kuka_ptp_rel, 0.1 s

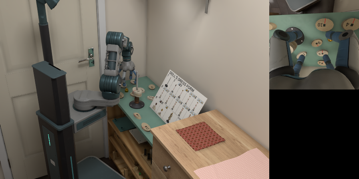R joints 50 -81 19 108 4 55 5, 481 45 140, -2 -6 -100, 92 40 -4, 97, tips 0 -59 158, 57 0 157, 0 57 157, -59 0 157. Torso joints 558. Base. Camera -1000 -1467 1300, 62 60 -50, 70 -71 0

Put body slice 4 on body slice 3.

PTP_REL {A1 -1.86, A2 -0.31, A3 1.40, A4 -0.28, A5 -1.25, A6 -1.82, A7 3.93}
GRIP(97.7)
